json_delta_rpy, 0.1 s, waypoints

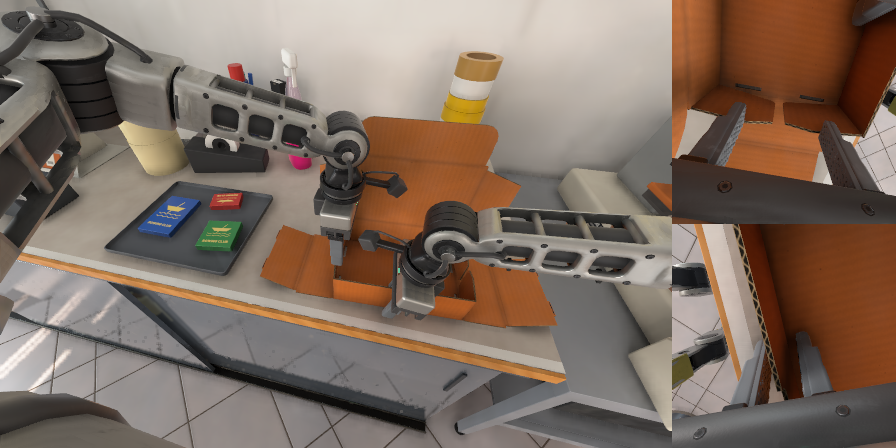R 359 -20 20, -1 21 -98, 100 6 1, 24. L 427 88 83, -1 -1 -100, -100 -3 1, 69. Base. Head 14 46. Camera 116 20 459, 68 17 -71, 25 -97 0

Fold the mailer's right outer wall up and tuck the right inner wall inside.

{"right": {"position": {"x": 2.2, "y": -31.2, "z": 56.3}, "rotation": {"roll": 0.1, "pitch": 0.0, "yaw": -1.3}}, "left": {"position": {"x": 2.3, "y": 1.5, "z": -9.9}, "rotation": {"roll": 0.0, "pitch": 1.1, "yaw": 0.2}, "grip": 0.64}, "head": {"pan": -0.4, "tilt": -0.1}}
